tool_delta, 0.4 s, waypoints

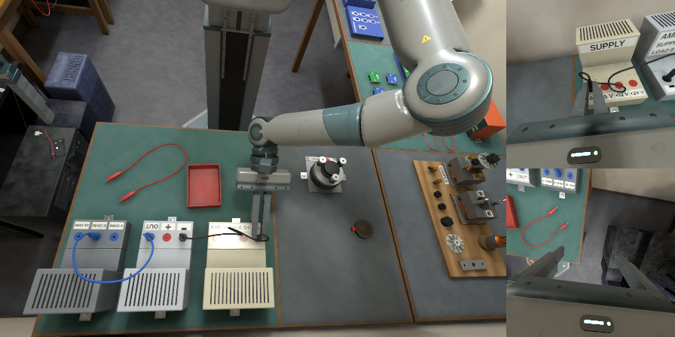R -435 489 329, 0 100 0, -100 0 -1, 128. L 107 654 135, 2 61 -79, -100 0 -2, 10. Base. Camera 722, 13 89 43, 99 -14 0

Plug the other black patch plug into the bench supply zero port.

R500500500 L500500499500500500513 B500500500
